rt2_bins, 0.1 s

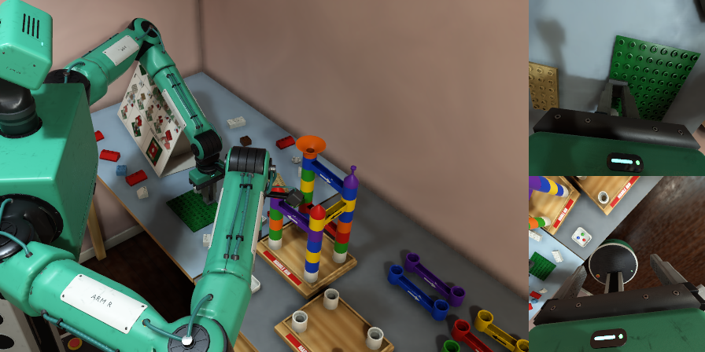R 484 -130 367, 0 0 -100, 0 -100 0, 110. L 393 387 25, 0 0 -100, -82 -57 0, 16. Base. Camera 439 -920 1234, 7 75 -65, 100 -8 2

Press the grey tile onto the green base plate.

0 128 128 128 128 128 128 0 128 129 135 128 128 128 219 128 128 128
